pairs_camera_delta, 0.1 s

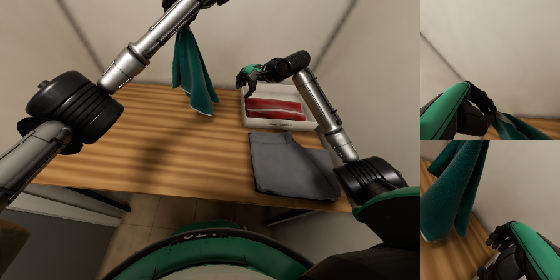R 134 -202 570, -12 40 91, -41 -86 32, 42, tips 15 18 124, 21 75 125, 4 76 125, -12 76 122, -28 78 109. L -78 -351 420, -31 15 94, 47 88 2, 0, tips 15 -46 122, 21 -58 126, 5 -55 125, -13 -50 121, -28 -52 109. Base. Head -7 49. Camera 527, 1 -59 -81

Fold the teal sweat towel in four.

R: position x=+1 y=+1 z=+0 rotation rx=-0.2 ry=+0.2 rz=-0.1 grip=-1 thumb thumb_x=+0 thumb_y=+0 thumb_z=+0 index index_x=+0 index_y=+0 index_z=+0 middle middle_x=+0 middle_y=+0 middle_z=+0 ring ring_x=+0 ring_y=+1 ring_z=+0 little little_x=+0 little_y=+0 little_z=+0 | L: position x=-4 y=+18 z=+22 rotation rx=-1.5 ry=+1.0 rz=-0.7 grip=+1 thumb thumb_x=+5 thumb_y=-32 thumb_z=-20 index index_x=-2 index_y=+25 index_z=-12 middle middle_x=+1 middle_y=+11 middle_z=-5 ring ring_x=+0 ring_y=+0 ring_z=+0 little little_x=+0 little_y=+0 little_z=+0 | base forward=+0 left=+0 turn_left=+0.0
